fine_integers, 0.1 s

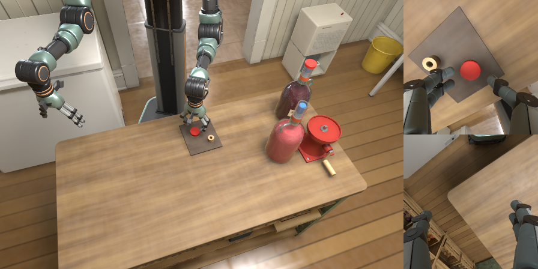R 613 -198 988, 0 0 -100, 0 100 0, 126, tips 0 -75 146, 12 74 147, -12 74 147. L 442 283 865, 0 0 -100, -15 -99 0, 54, tips 0 36 145, 12 -35 147, -12 -35 146. Base. Camera 1136 420 1824, -56 -8 -82, -20 98 4
61298,-19831,98845,-5,-31394,6,12610,0,-7491,14558,1151,7366,14673,-1152,7366,14673,44192,28271,86496,-31292,2321,-15,5382,0,3619,14538,1152,-3465,14660,-1151,-3481,14644,0,0,0

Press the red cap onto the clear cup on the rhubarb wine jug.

61300,-19833,98844,-5,-31394,2,12610,0,-7487,14559,1152,7361,14675,-1151,7361,14675,44201,28242,86505,-31297,2322,-16,5406,0,3538,14538,1152,-3474,14653,-1152,-3494,14637,-5,1,-2
